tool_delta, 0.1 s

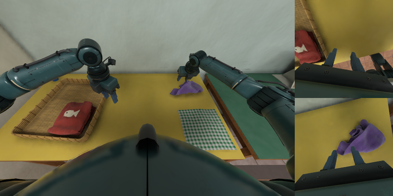R 239 440 539, -3 92 39, 100 0 5, 44. L -166 347 292, 1 100 1, 86 0 -50, 44. Base. Head 0 50. Camera 589, 0 77 64, 100 0 0

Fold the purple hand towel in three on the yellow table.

R480474528502497492495 L500500500 B500500500
